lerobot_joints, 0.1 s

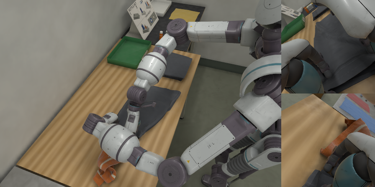R joints 96 11 -111 86 89 -32 -17, 595 224 23, 1 -4 -100, 1 100 -4, 31, tips 21 32 153, 30 83 154, 6 83 154. L joints 56 35 -37 74 88 -79 -76, 722 221 24, 1 -11 -99, 1 99 -11, 31, tips 22 -32 153, 29 -84 154, 6 -83 155. Torso joints 514. Base. Camera 275 949 1136, 25 -67 -70, -94 -35 0
{"right_j1.pos": 96.1, "right_j2.pos": 11.1, "right_j3.pos": -111.2, "right_j4.pos": 86.2, "right_j5.pos": 88.7, "right_j6.pos": -32.1, "right_j7.pos": -16.8, "right_grip.pos": 26, "right_thumb_x.pos": 20.6, "right_thumb_y.pos": 31.9, "right_thumb_z.pos": 153.5, "right_index_x.pos": 30.1, "right_index_y.pos": 83.2, "right_index_z.pos": 154.3, "right_middle_x.pos": 5.8, "right_middle_y.pos": 83.2, "right_middle_z.pos": 154.1, "left_j1.pos": 55.8, "left_j2.pos": 35.1, "left_j3.pos": -36.5, "left_j4.pos": 73.5, "left_j5.pos": 88.5, "left_j6.pos": -79.2, "left_j7.pos": -76.2, "left_grip.pos": 26, "left_thumb_x.pos": 21.7, "left_thumb_y.pos": -32.4, "left_thumb_z.pos": 153.3, "left_index_x.pos": 29.4, "left_index_y.pos": -83.6, "left_index_z.pos": 154.3, "left_middle_x.pos": 5.9, "left_middle_y.pos": -83.0, "left_middle_z.pos": 154.8, "t1.pos": 514.3, "forward.pos": 0.0, "left.pos": 0.0, "turn_left.pos": 0.0}

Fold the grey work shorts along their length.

{"right_j1.pos": 95.8, "right_j2.pos": 11.6, "right_j3.pos": -111.1, "right_j4.pos": 86.2, "right_j5.pos": 88.9, "right_j6.pos": -31.8, "right_j7.pos": -17.4, "right_grip.pos": 19, "right_thumb_x.pos": 21.2, "right_thumb_y.pos": 36.9, "right_thumb_z.pos": 153.0, "right_index_x.pos": 30.2, "right_index_y.pos": 79.3, "right_index_z.pos": 154.8, "right_middle_x.pos": 5.8, "right_middle_y.pos": 79.3, "right_middle_z.pos": 154.6, "left_j1.pos": 55.8, "left_j2.pos": 34.9, "left_j3.pos": -36.5, "left_j4.pos": 73.4, "left_j5.pos": 88.4, "left_j6.pos": -79.0, "left_j7.pos": -76.2, "left_grip.pos": 19, "left_thumb_x.pos": 21.7, "left_thumb_y.pos": -36.7, "left_thumb_z.pos": 153.3, "left_index_x.pos": 29.4, "left_index_y.pos": -79.7, "left_index_z.pos": 154.3, "left_middle_x.pos": 5.9, "left_middle_y.pos": -77.1, "left_middle_z.pos": 154.8, "t1.pos": 513.9, "forward.pos": 0.1, "left.pos": 0.0, "turn_left.pos": 0.0}
